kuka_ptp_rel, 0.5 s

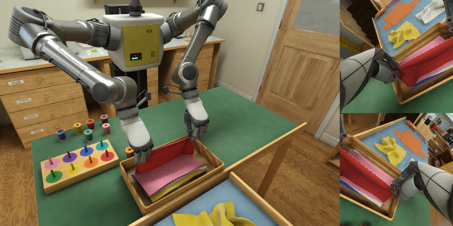R joints 94 65 -106 83 -93 43 -137, 705 -289 884, -12 0 -99, 99 0 -12, 0, tips 17 41 133, 26 53 135, 3 48 133, -11 50 131. L joints 115 19 -124 91 80 -41 104, 695 -79 883, -12 0 -99, -99 0 12, 0, tips 20 -56 129, 27 -67 135, 6 -57 137, -11 -54 131. Torso joints 645. Base. Camera 1131 -471 1360, -70 47 -55, 54 84 4

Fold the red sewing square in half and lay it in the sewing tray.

R: PTP_REL {A1 -1.95, A2 -2.56, A3 0.96, A4 -5.24, A5 3.24, A6 0.36, A7 -4.42}
L: PTP_REL {A1 -2.42, A2 -1.18, A3 0.58, A4 -4.83, A5 2.83, A6 0.13, A7 -4.90}
